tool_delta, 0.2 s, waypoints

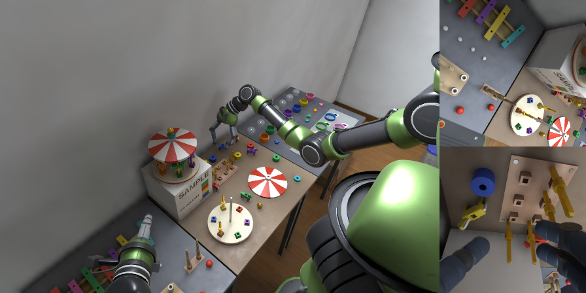R 6 814 862, -23 87 -44, 90 1 -44, 40, tips 0 -29 145, 12 28 146, -12 28 147. L -175 597 276, -20 81 55, 16 -52 84, 126, tips 0 75 145, 12 -74 147, -12 -74 147. Base. Camera 934, 0 70 72, 100 0 0

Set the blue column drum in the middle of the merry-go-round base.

R525462551500502502501t500500500i500500500m500500500 L500500499500500500500 B500500500
